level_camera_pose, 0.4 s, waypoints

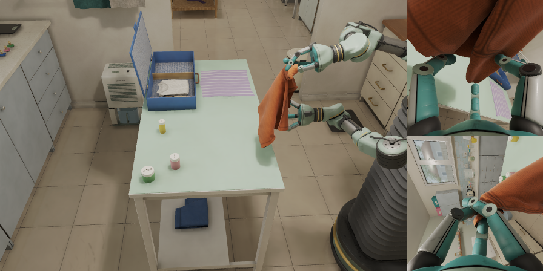R 285 565 1004, -97 26 -4, 25 84 -49, 21, tips 0 11 140, 1 -19 140, 25 7 133. L 298 839 1075, -99 10 10, -8 -98 20, 80, tips 0 48 146, 41 -24 147, -41 -24 147. Base. Camera 1855, 0 66 75, 100 1 0
R571641501403526496525584451021t500500500i500500500m500500500 L575710519401510510492402520080t500500500i500500500m500500500 B500500500

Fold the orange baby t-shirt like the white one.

R571641501403526496525584451022t500504497i480508491m493483499 L573710519401510510492403521080
